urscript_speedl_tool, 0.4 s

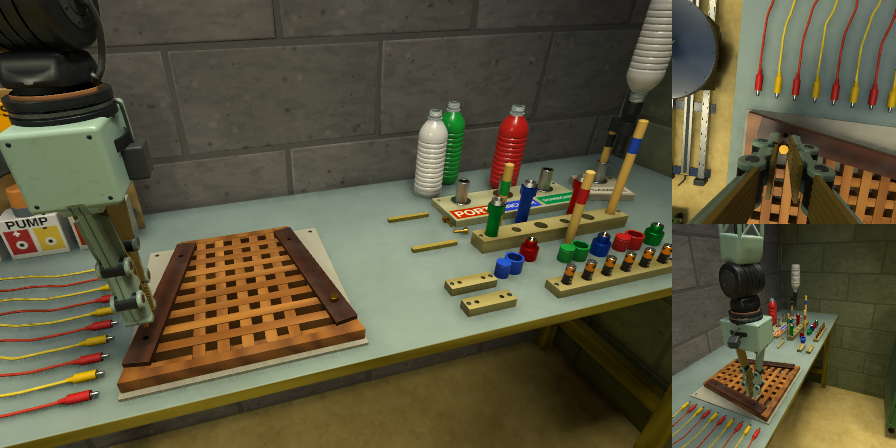R -259 335 389, 1 100 1, -26 0 97, 12. Base. Camera 429, -1 50 87, 100 2 0

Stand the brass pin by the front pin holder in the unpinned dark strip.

speedl(in_tool([0.011, 0.000, 0.025, 0.00, 0.00, 0.00]), a=5)
rq_move(255)
set_base([0.000, 0.000, 0.000])
